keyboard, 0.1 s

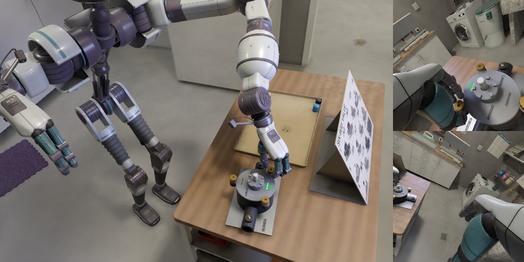R -408 501 491, 0 100 0, 77 0 -64, 119, tips 21 -14 152, 30 130 154, 6 130 155. L 161 874 680, -1 100 0, -58 -1 81, 30, tips 22 -33 154, 34 -83 154, 9 -83 155. Base. Camera 1795, -8 69 72, 99 12 0

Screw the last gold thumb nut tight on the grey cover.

L> q11
